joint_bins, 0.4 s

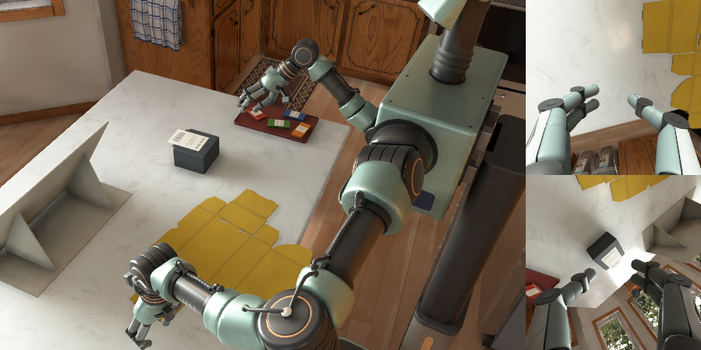R joints 16 8 112 26 -93 -55, 582 -193 1174, 54 32 -78, 26 81 52, 49, tips 0 -34 146, 12 33 147, -12 33 147. L joints -20 81 104 74 -65 92, 410 502 1086, 13 -1 -99, -23 -97 -2, 40, tips 0 29 145, 12 -28 146, -12 -28 146. Torso joints 931. Base. Camera -35 934 2073, 33 -66 -67, -88 -48 4

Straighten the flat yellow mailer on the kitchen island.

128 133 126 133 131 129 100 128 128 128 128 128 128 128 128 128 131 125 131 124 123 131 81 128 128 128 128 128 128 128 128 128 128 113 208 139
